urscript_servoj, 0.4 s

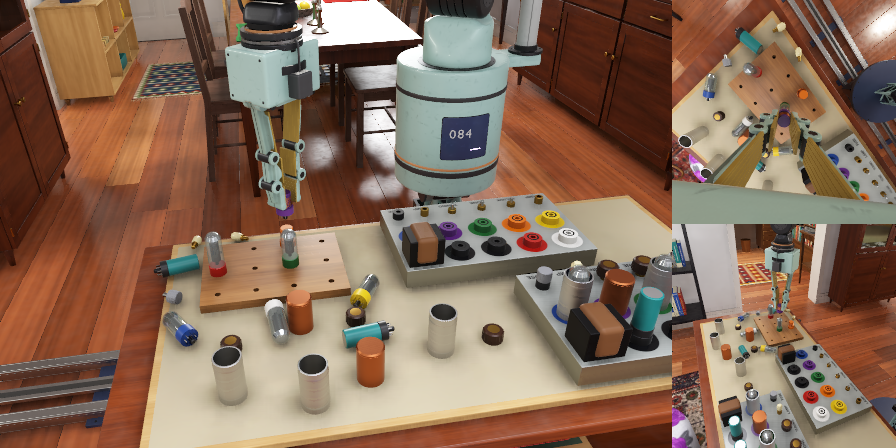R joints 40 38 106 0 35 -84, 603 -490 176, 1 -1 -100, -69 73 -2, 22. Torso joints 154. Base. Camera 1453 -517 617, -85 11 -52, 15 99 -3
servoj([0.7064, 0.6610, 1.8495, -0.0051, 0.6126, -1.4604])
rq_move(223)
set_torso([0.154])
set_base([0.000, 0.000, 0.0000])

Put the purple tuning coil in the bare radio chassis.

servoj([0.5947, 0.6050, 1.9954, 0.0032, 0.5372, -1.3341])
rq_move(236)
set_base([0.000, 0.000, -0.0002])
